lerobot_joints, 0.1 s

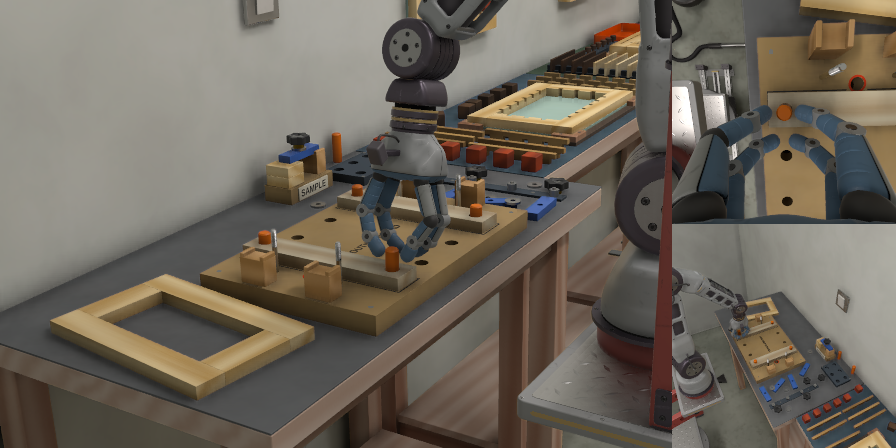R joints -16 -1 140 22 40 -1, 606 144 42, 0 25 -97, 100 0 0, 24, tips 19 -20 146, 18 20 146, -18 13 144, -18 -13 144. Torso joints 324. Base. Camera -60 1215 531, 55 -77 -34, -82 -57 -5
{"j1.pos": -15.6, "j2.pos": -1.3, "j3.pos": 140.0, "j4.pos": 21.8, "j5.pos": 39.6, "j6.pos": -1.3, "grip.pos": 19, "thumb_x.pos": 18.9, "thumb_y.pos": -20.3, "thumb_z.pos": 146.1, "index_x.pos": 18.4, "index_y.pos": 20.1, "index_z.pos": 146.2, "middle_x.pos": -18.4, "middle_y.pos": 12.9, "middle_z.pos": 143.7, "ring_x.pos": -18.4, "ring_y.pos": -13.0, "ring_z.pos": 144.0, "t1.pos": 323.9, "forward.pos": 0.0, "left.pos": 0.0, "turn_left.pos": 0.0}

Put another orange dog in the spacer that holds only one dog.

{"j1.pos": -23.9, "j2.pos": -0.4, "j3.pos": 136.7, "j4.pos": 4.2, "j5.pos": 42.7, "j6.pos": 20.6, "grip.pos": 21, "thumb_x.pos": 18.9, "thumb_y.pos": -21.3, "thumb_z.pos": 146.4, "index_x.pos": 18.4, "index_y.pos": 21.1, "index_z.pos": 146.2, "middle_x.pos": -18.4, "middle_y.pos": 19.5, "middle_z.pos": 145.8, "ring_x.pos": -18.4, "ring_y.pos": -19.3, "ring_z.pos": 146.1, "t1.pos": 323.9, "forward.pos": 0.1, "left.pos": 0.0, "turn_left.pos": 0.0}
